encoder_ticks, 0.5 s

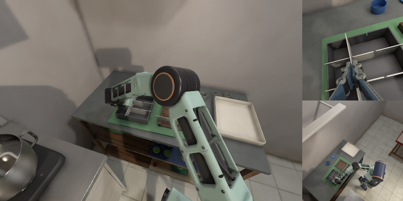R joints -52 57 30 81 97 -50 105, 396 606 75, 59 20 -78, 33 -95 0, 1. Torso joints 346. Base. Head 33 46. Camera -13 179 684, 58 38 -72, 55 -84 0
1462,2696,2385,2965,3153,1482,3241,1,346,0,0,2048,2427,2569

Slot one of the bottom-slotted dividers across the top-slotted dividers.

1457,2712,2376,2963,3139,1490,3258,0,346,0,0,2048,2425,2568
